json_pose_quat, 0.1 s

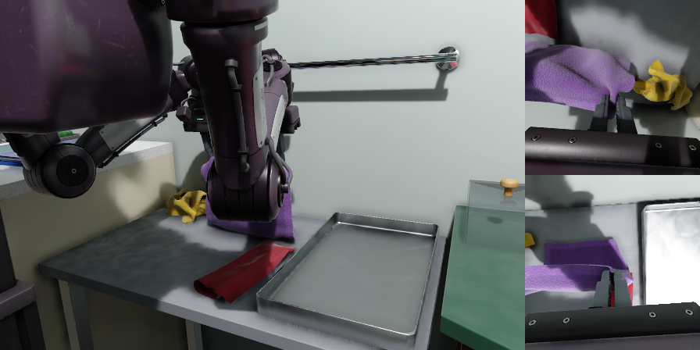R 532 -72 919, 25 0 -97, 0 -100 0, 5. L 532 97 918, 26 0 -97, 0 100 0, 10. Base. Camera -257 -432 1104, 86 44 -25, 44 -90 -4
{"right": {"position": [0.532, -0.072, 0.919], "rotation": [0.001, 0.992, 0.001, 0.128], "gripper": 0.005}, "left": {"position": [0.532, 0.097, 0.918], "rotation": [0.131, 0.001, 0.991, 0.001], "gripper": 0.010}, "base": [0.000, 0.000, 0.000]}

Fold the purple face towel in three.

{"right": {"position": [0.533, -0.071, 0.919]}, "left": {"position": [0.533, 0.096, 0.918], "gripper": 0.008}}
